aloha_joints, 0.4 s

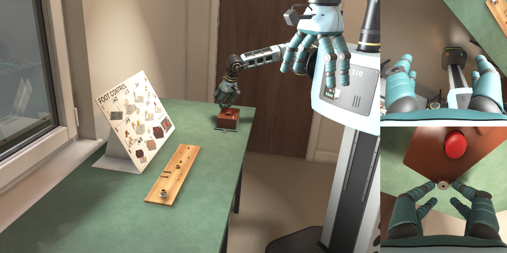R joints 88 138 -103 117 -113 70 164, 153 -639 80, 1 -31 -95, 100 1 0, 30, tips 18 -23 131, 19 23 131, -19 21 131, -19 -21 131. L joints 149 25 -127 71 -40 104 -56, 468 186 452, 0 0 -100, 0 -100 0, 112, tips 19 66 131, 19 -66 131, -19 -66 131, -19 66 131. Torso joints 578. Base. Camera 1004 685 617, -41 -82 -39, -90 44 2
[2.608, 0.439, -2.225, 1.233, -0.701, 1.815, -0.985, 1.00, 0.019, 0.066, 0.131, 0.019, -0.066, 0.131, -0.019, -0.066, 0.131, -0.019, 0.066, 0.131, 1.531, 2.406, -1.804, 2.039, -1.974, 1.222, 2.865, 0.27, 0.018, -0.023, 0.131, 0.019, 0.023, 0.131, -0.019, 0.021, 0.131, -0.019, -0.021, 0.131, 0.578, 0.000, 0.000, 0.000]

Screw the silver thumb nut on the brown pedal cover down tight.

[2.608, 0.439, -2.223, 1.231, -0.702, 1.817, -0.985, 1.00, 0.019, 0.066, 0.131, 0.019, -0.066, 0.131, -0.019, -0.066, 0.131, -0.019, 0.066, 0.131, 1.522, 2.469, -1.777, 2.047, -1.887, 1.128, 2.431, 0.26, 0.018, -0.023, 0.131, 0.019, 0.023, 0.131, -0.019, 0.022, 0.131, -0.019, -0.022, 0.131, 0.577, 0.000, 0.000, 0.000]
